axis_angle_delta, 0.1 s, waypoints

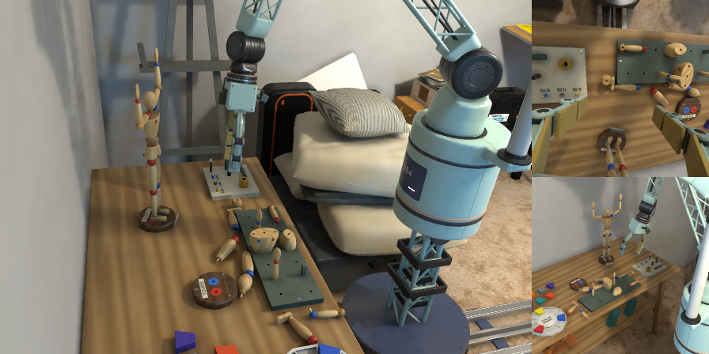R 699 -120 188, 14 21 -97, 12 97 23, 132. Camera 1000 1130 889, -27 -82 -50, -96 28 7

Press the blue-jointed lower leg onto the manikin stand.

position: 0.7 2.5 -4.3; rotation: -0.67 0.61 0.43 5.8
